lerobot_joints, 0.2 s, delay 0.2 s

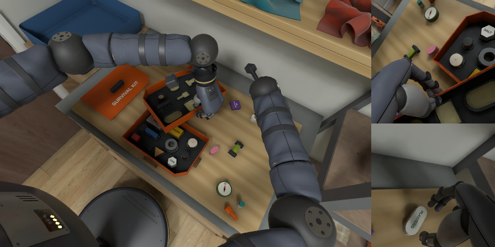R joints 82 32 -90 66 49 -75 82, 712 -281 66, 0 0 -100, 76 -65 0, 45, tips 15 17 125, 24 77 126, 6 77 125, -10 41 66, -21 39 59. L joints 84 -1 -82 58 94 -82 -49, 556 -82 114, 10 32 -94, 28 90 34, 0, tips 15 -39 124, 23 -53 125, 7 -54 124, -10 -42 56, -22 -41 51. Torso joints 646. Base. Camera 254 -207 642, 40 22 -89, 56 -83 4
{"right_j1.pos": 81.6, "right_j2.pos": 31.6, "right_j3.pos": -90.5, "right_j4.pos": 65.5, "right_j5.pos": 48.7, "right_j6.pos": -74.9, "right_j7.pos": 81.8, "right_grip.pos": 47, "right_thumb_x.pos": 15.1, "right_thumb_y.pos": 16.9, "right_thumb_z.pos": 124.6, "right_index_x.pos": 24.1, "right_index_y.pos": 77.0, "right_index_z.pos": 125.7, "right_middle_x.pos": 6.0, "right_middle_y.pos": 77.3, "right_middle_z.pos": 125.1, "right_ring_x.pos": -9.6, "right_ring_y.pos": 40.6, "right_ring_z.pos": 65.9, "right_little_x.pos": -21.0, "right_little_y.pos": 38.9, "right_little_z.pos": 59.4, "left_j1.pos": 84.4, "left_j2.pos": -1.1, "left_j3.pos": -82.3, "left_j4.pos": 57.8, "left_j5.pos": 94.0, "left_j6.pos": -82.0, "left_j7.pos": -49.5, "left_grip.pos": 0, "left_thumb_x.pos": 14.9, "left_thumb_y.pos": -39.1, "left_thumb_z.pos": 123.9, "left_index_x.pos": 22.9, "left_index_y.pos": -52.5, "left_index_z.pos": 125.3, "left_middle_x.pos": 7.2, "left_middle_y.pos": -54.0, "left_middle_z.pos": 124.4, "left_ring_x.pos": -9.7, "left_ring_y.pos": -42.2, "left_ring_z.pos": 56.1, "left_little_x.pos": -21.9, "left_little_y.pos": -41.3, "left_little_z.pos": 50.7, "t1.pos": 646.2, "forward.pos": 0.0, "left.pos": 0.0, "turn_left.pos": 0.0}

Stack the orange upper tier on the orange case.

{"right_j1.pos": 81.7, "right_j2.pos": 25.5, "right_j3.pos": -91.5, "right_j4.pos": 55.1, "right_j5.pos": 49.3, "right_j6.pos": -76.7, "right_j7.pos": 86.3, "right_grip.pos": 47, "right_thumb_x.pos": 15.2, "right_thumb_y.pos": 16.8, "right_thumb_z.pos": 124.6, "right_index_x.pos": 24.0, "right_index_y.pos": 77.1, "right_index_z.pos": 125.7, "right_middle_x.pos": 6.0, "right_middle_y.pos": 77.0, "right_middle_z.pos": 125.5, "right_ring_x.pos": -9.7, "right_ring_y.pos": 40.7, "right_ring_z.pos": 65.3, "right_little_x.pos": -20.7, "right_little_y.pos": 38.9, "right_little_z.pos": 59.4, "left_j1.pos": 84.8, "left_j2.pos": -1.2, "left_j3.pos": -83.2, "left_j4.pos": 59.4, "left_j5.pos": 90.1, "left_j6.pos": -78.6, "left_j7.pos": -30.0, "left_grip.pos": 0, "left_thumb_x.pos": 18.0, "left_thumb_y.pos": -63.8, "left_thumb_z.pos": 113.1, "left_index_x.pos": 20.4, "left_index_y.pos": -40.5, "left_index_z.pos": 120.2, "left_middle_x.pos": 5.7, "left_middle_y.pos": -43.9, "left_middle_z.pos": 119.3, "left_ring_x.pos": -9.8, "left_ring_y.pos": -42.4, "left_ring_z.pos": 55.9, "left_little_x.pos": -21.6, "left_little_y.pos": -41.3, "left_little_z.pos": 50.6, "t1.pos": 647.2, "forward.pos": 0.0, "left.pos": 0.0, "turn_left.pos": 0.0}
